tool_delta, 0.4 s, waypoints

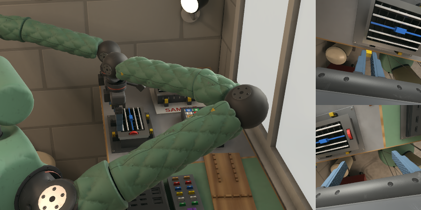R -131 955 1417, 0 100 0, 16 0 -99, 110. L -174 1011 1625, 0 100 1, 17 1 -98, 13. Base. Camera 1127, 0 54 84, 100 -1 0

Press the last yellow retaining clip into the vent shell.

R500500500 L492515547499500502487 B500500500
